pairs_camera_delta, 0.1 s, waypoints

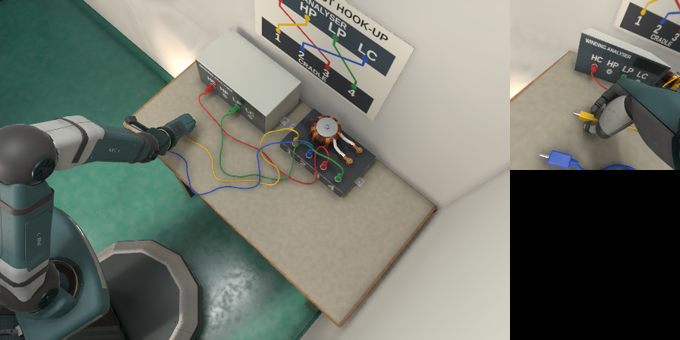R -219 -125 1192, -16 2 99, 83 -54 15, 12, tips 14 28 124, 15 67 126, 7 43 74. Camera 1087, -2 -35 -94

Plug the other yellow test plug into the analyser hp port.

position x=+1 y=+1 z=+1 rotation rx=+0.0 ry=+0.1 rz=+0.0 grip=+2 thumb thumb_x=+2 thumb_y=-2 thumb_z=+1 index index_x=+0 index_y=+0 index_z=+0 middle middle_x=+0 middle_y=+0 middle_z=-1
